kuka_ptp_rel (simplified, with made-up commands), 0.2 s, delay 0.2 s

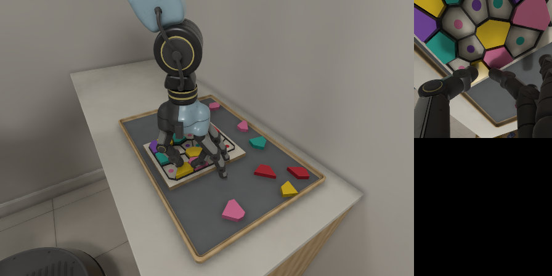R joints -3 45 -13 114 23 23 4, 649 -72 58, 0 0 -100, 85 -52 0, 17, tips 0 -20 176, 30 99 175, 0 20 178, -30 94 176. Torso joints 581. Camera 509 -448 444, 37 70 -62, 89 -45 2

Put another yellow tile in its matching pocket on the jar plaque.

PTP_REL {A1 -0.08, A2 -0.79, A3 -0.52, A4 0.16, A5 -0.14, A6 0.53, A7 0.28}
GRIP(41.5)
SET_thumb({thumb_x 0.0, thumb_y -12.5, thumb_z 0.8})
SET_index({index_x 0.0, index_y 11.6, index_z -9.2})
SET_middle({middle_x 0.0, middle_y 13.8, middle_z 1.7})
SET_ring({ring_x 0.0, ring_y 12.7, ring_z -8.9})
